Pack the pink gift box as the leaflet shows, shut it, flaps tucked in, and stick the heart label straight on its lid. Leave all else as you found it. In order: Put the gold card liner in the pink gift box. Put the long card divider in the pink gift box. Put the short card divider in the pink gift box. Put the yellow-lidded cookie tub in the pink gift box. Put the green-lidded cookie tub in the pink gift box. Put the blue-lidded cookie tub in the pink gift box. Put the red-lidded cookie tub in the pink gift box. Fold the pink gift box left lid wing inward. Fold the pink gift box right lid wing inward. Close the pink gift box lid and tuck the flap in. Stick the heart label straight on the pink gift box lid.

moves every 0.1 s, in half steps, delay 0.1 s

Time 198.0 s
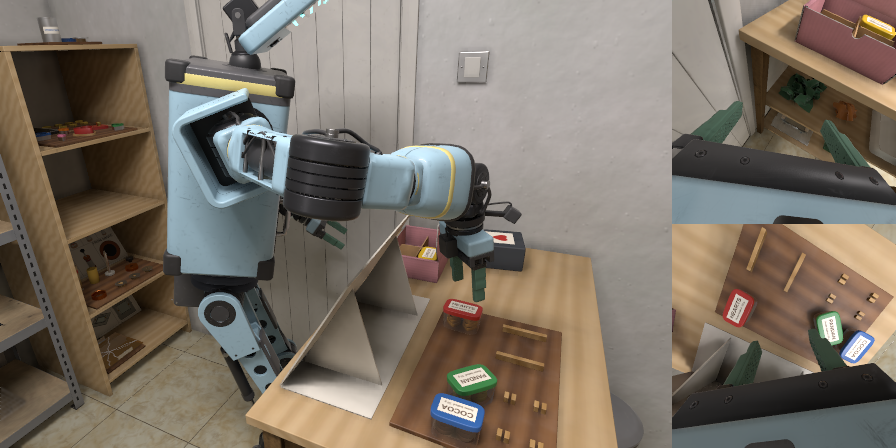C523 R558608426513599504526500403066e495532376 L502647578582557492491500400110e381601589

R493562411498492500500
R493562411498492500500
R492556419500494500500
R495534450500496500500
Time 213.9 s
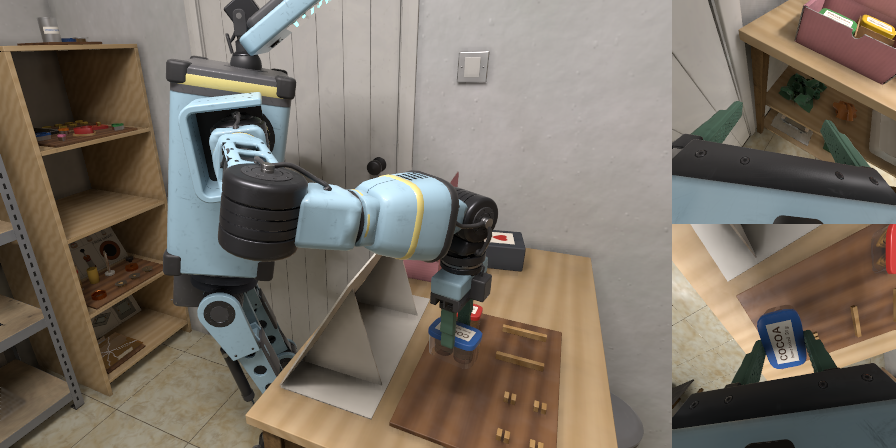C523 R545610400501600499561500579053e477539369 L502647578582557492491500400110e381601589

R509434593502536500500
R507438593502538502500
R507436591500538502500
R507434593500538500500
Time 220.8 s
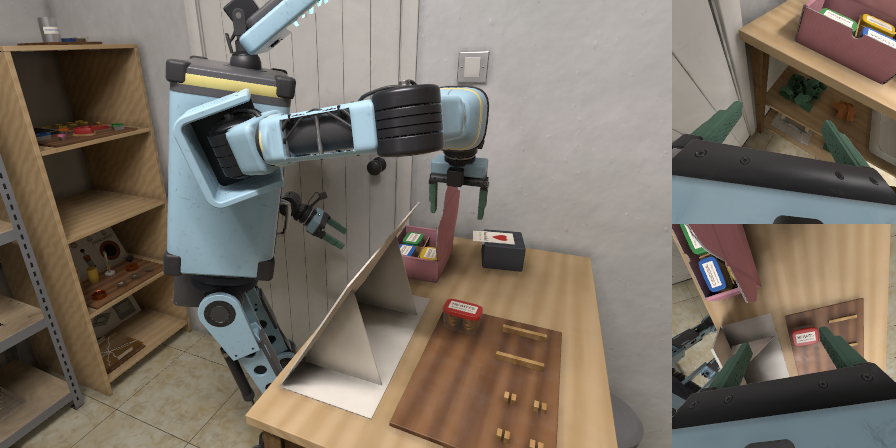C523 R565590476505599511589500455094e524522406 L502647578582557492491500400110e381601589

R503590442506502496500e476538457
R499590444506502496500e474542459
R497592444506502496500e474544463
R499592442506502496500e474542467
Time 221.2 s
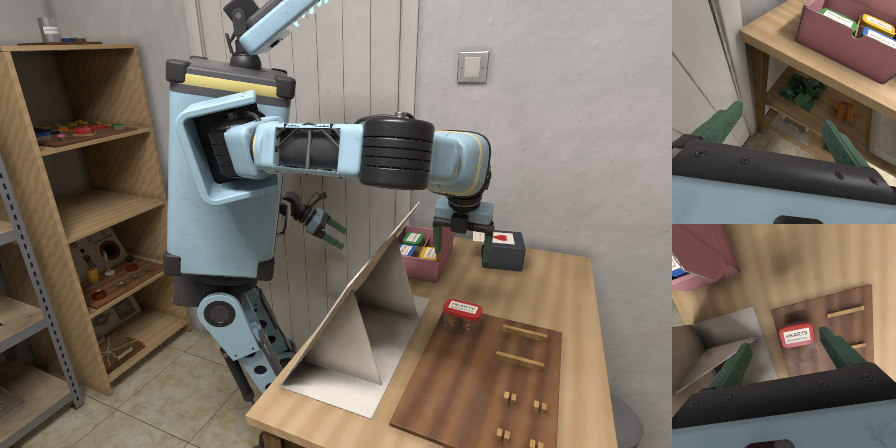C523 R565610464508599515589500454094e519531397 L502647578582557492491500400110e381601589

R499586446506502496500e477538473
R498552468
hold
R500500500
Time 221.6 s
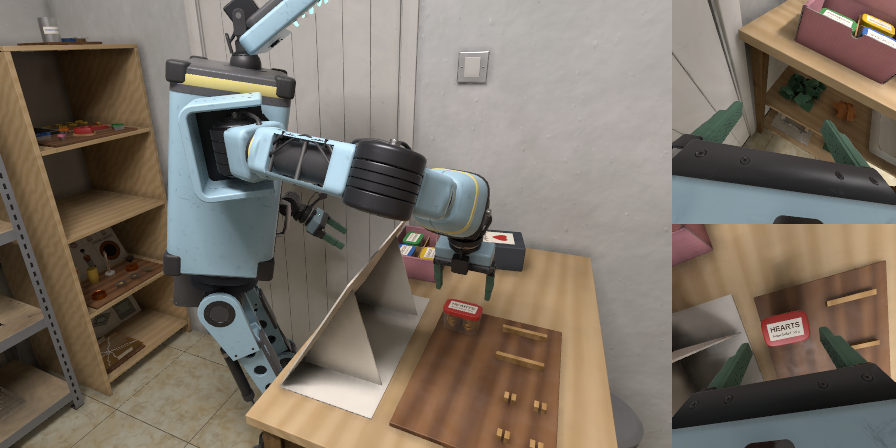C523 R564624455510598519588500453094e514538391 L502647578582557492491500400110e381601589

hold
hold
hold
R506520506500502500500
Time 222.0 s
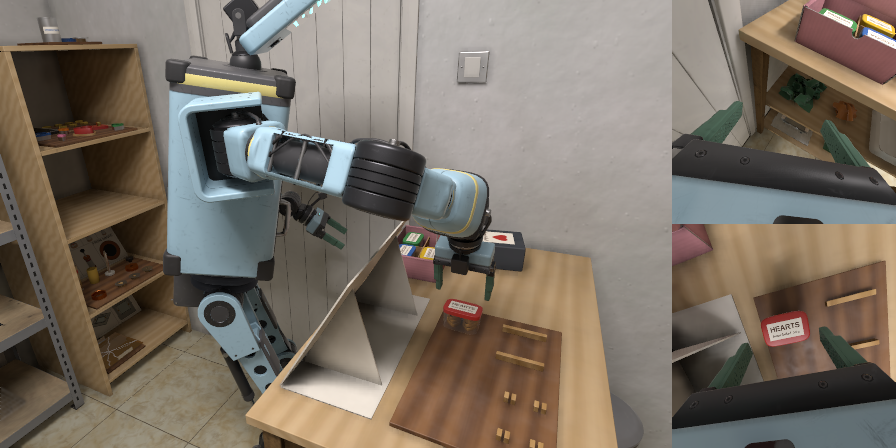C523 R564624455510598518588500453094e514538391 L502647578582557492491500400110e381601589

R507540510
R507548510500502500500
R508542508
R502534506
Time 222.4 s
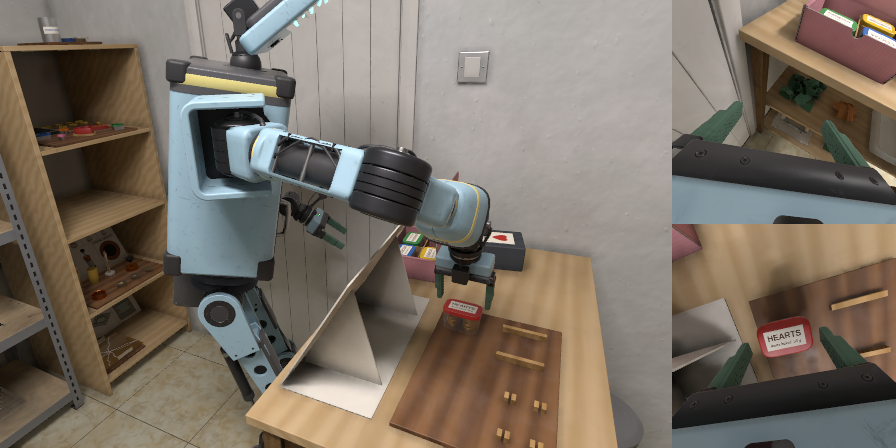C523 R566632457510598518587500451094e516542394 L502647578582557492491500400110e381601589

R500526500
R500514500
hold
hold
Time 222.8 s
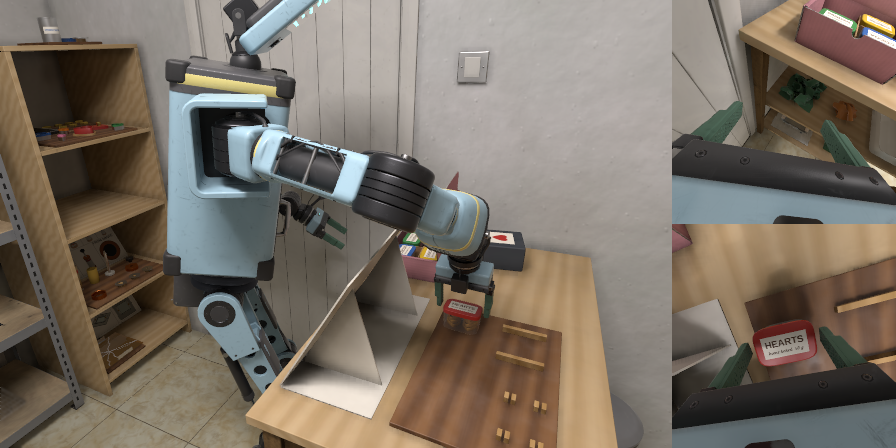C523 R566637457510598518587500451094e518544395 L502647578582557492491500400110e381601589

R500500500500500500460
R500500500500500500460
R500500500500500500460
R500500500500500500490
R500500500500500500490
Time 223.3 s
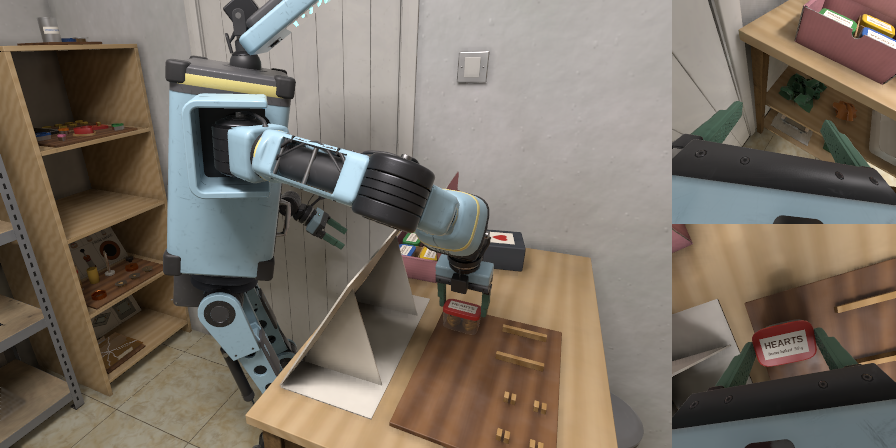C523 R566637457510598518587500451081e518544395 L502647578582557492491500400110e381601589

R500500500500500500490
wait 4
R500462500
R500424502500502500500e489462485
R499402512500506500500e491452487
R497402524500512502500e498456498
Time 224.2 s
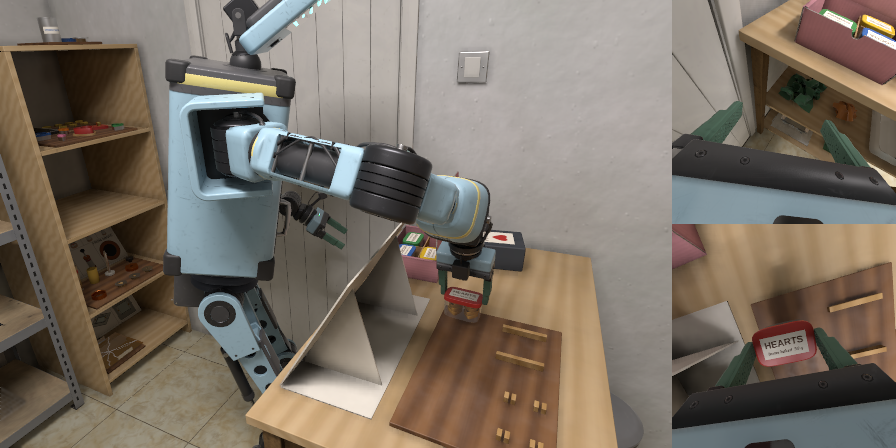C523 R566626457511598518587500450081e516541394 L502647578582557492491500400110e381601589

R496404538500520504500
R497402548500528502500
R495404554498530502500
R495404556498530502500e520452533
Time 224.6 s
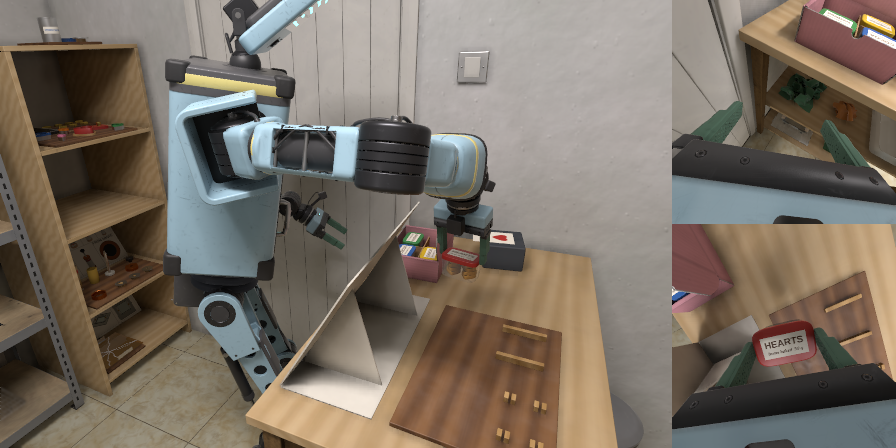C523 R565605466512598516577500436081e517532395 L502647578582557492491500400110e381601589

R497404556500530502500e520446539
R497404554500532504500
R495404556500532504500
R491408560498532502500
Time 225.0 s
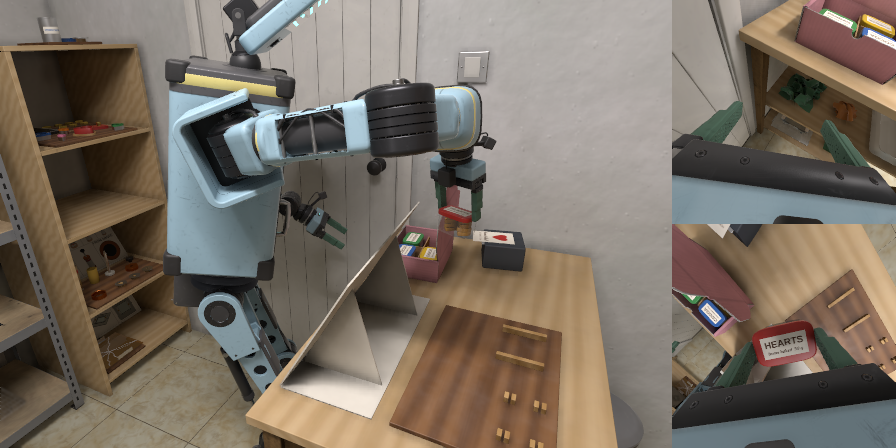C523 R565584478514598511560501420081e521521402 L502647578582557492491500400110e381601589

R488412565498532502500e517444561
R486420573500534502500e514444569
R479436583500536502500e516450579
R473454591500536502500e515458587
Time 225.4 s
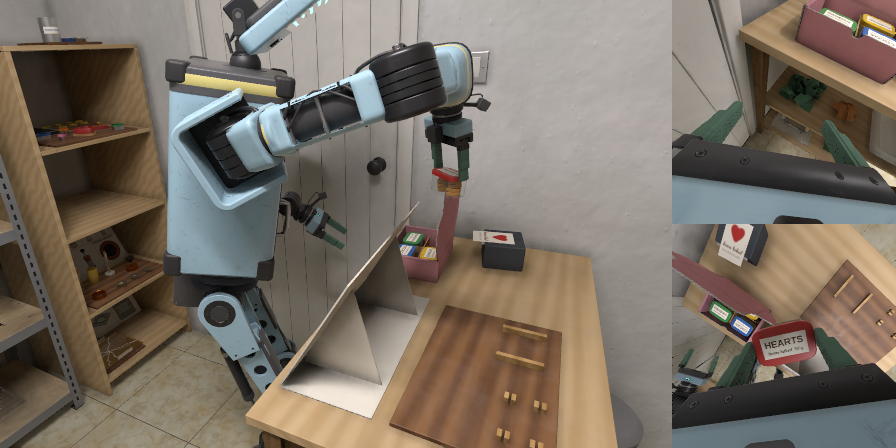C523 R562566493515599506537500407081e525509415 L502647578582557492491500400110e381601589

R465492594498532502500e517476589
R461516594500526500500e513484587
R461548586500522500500
R466566578500520498500
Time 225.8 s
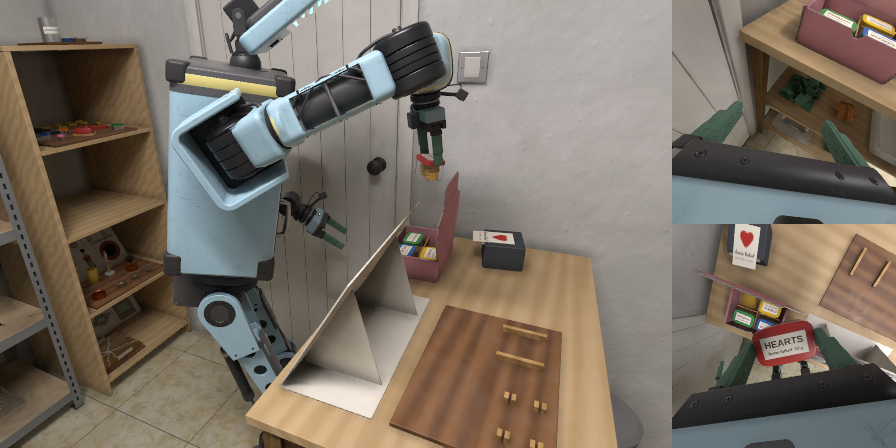C523 R555565513515599502515499401081e528503435 L502647578582557492491500400110e381601589

R474576575502520498500
R486580571502520500500
R501586564500522500500e510540581
R515588561500526498500e506544580
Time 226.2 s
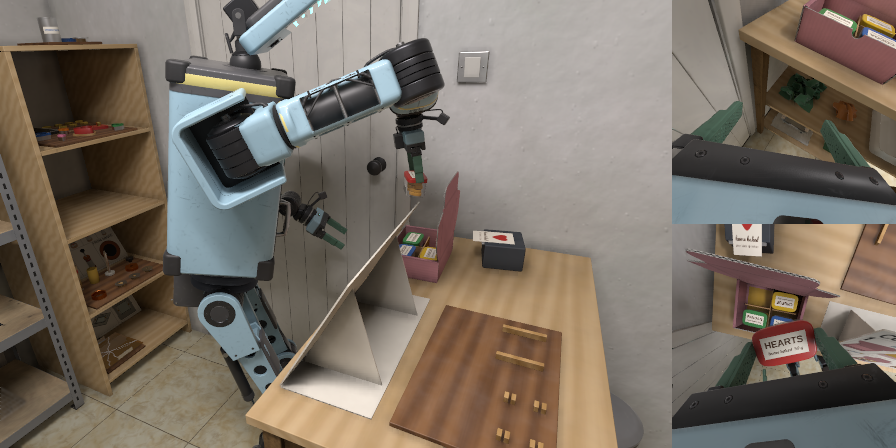C523 R550582529516599499500499400081e532509453 L502647578582557492491500400110e381601589

R531588554500528496500e504554574
R544590544500528496500e500564566
R554586539502528496500e497568562
R560586535502528496500e491574564
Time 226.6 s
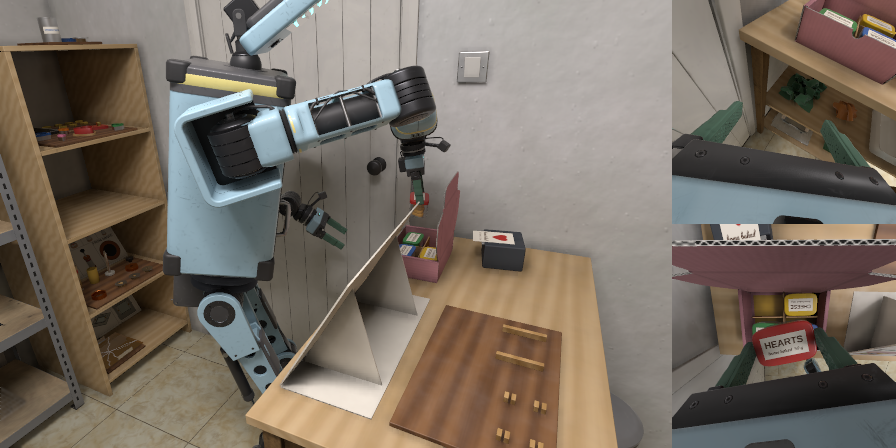C523 R557602540517598495479499402081e533521470 L502647578582557492491500400110e381601589

R558584531500528496500
R556574529500526496500
R539552518500518496500
R518522505
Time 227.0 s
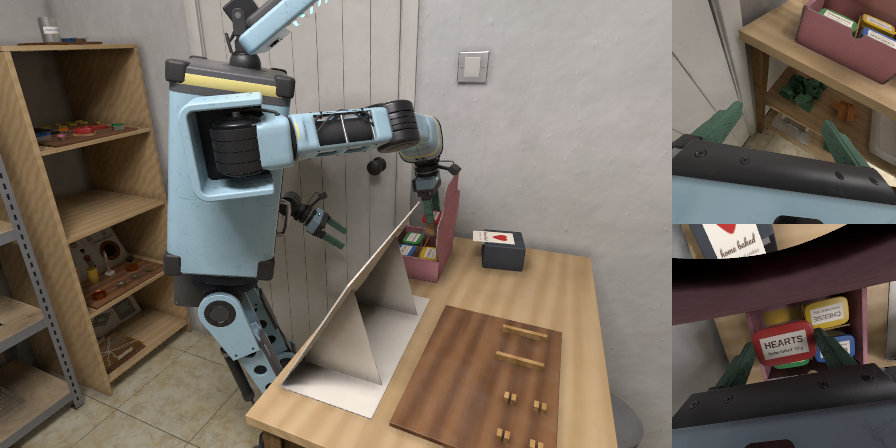C523 R569619547518598491459499409081e529538484 L502647578582557492491500400110e381601589

hold
hold
hold
hold
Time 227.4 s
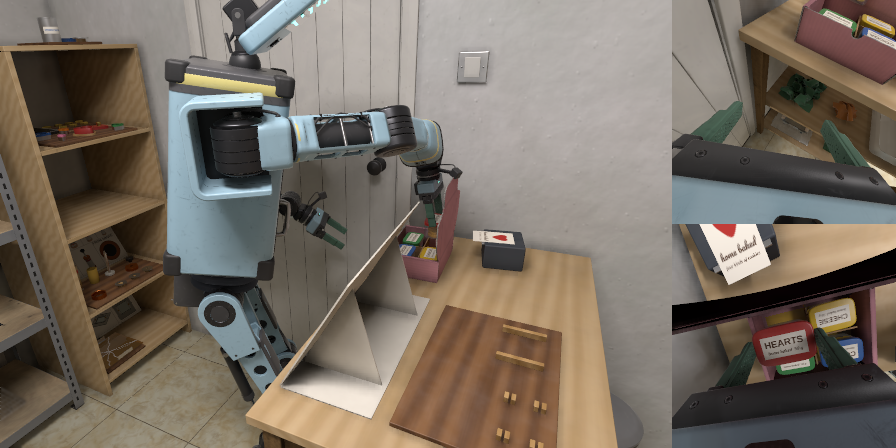C523 R570620547519598491458500409081e528540486 L502647578582557492491500400110e381601589

R504520496
R508540494
R506554496
R504554500
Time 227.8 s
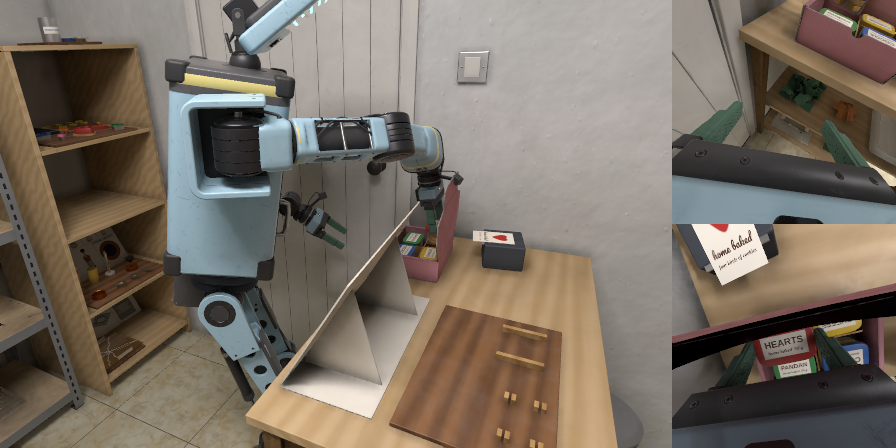C523 R571626547519598491458500409081e528544487 L502647578582557492491500400110e381601589

R500544500
R500530500
R502516502
R502510504
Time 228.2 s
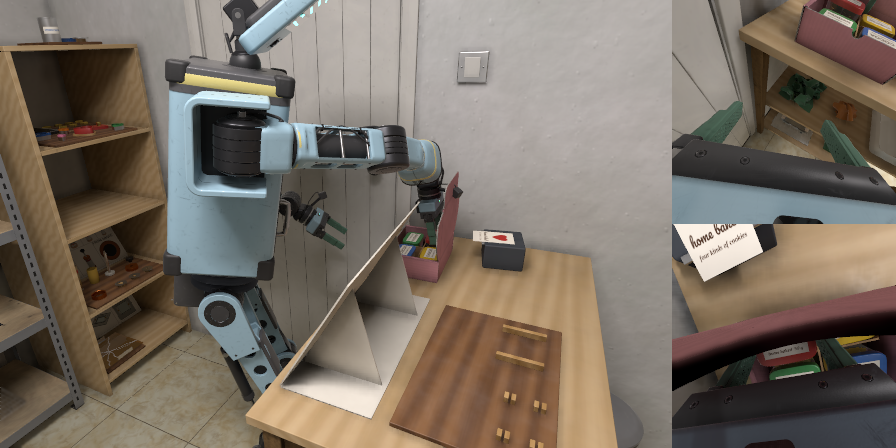C523 R571635547519598491458500409081e525551489 L502647578582557492491500400110e381601589

R502508502
R500510500
R498508498
R498506496
